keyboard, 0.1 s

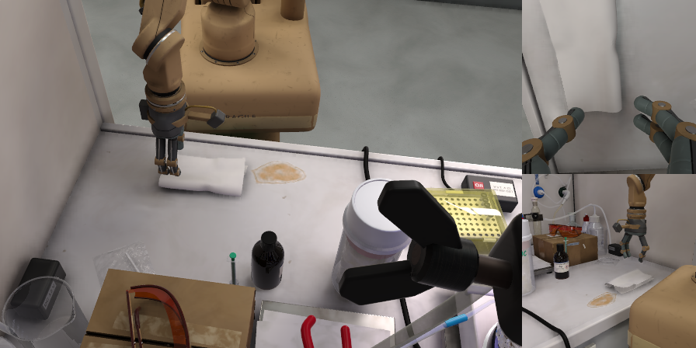R -131 659 585, 0 100 -2, -13 -2 -99, 45, tips 0 -30 122, 10 29 123, -10 29 123. Camera 1638, 2 77 64, 100 -2 0

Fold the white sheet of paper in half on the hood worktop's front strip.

-
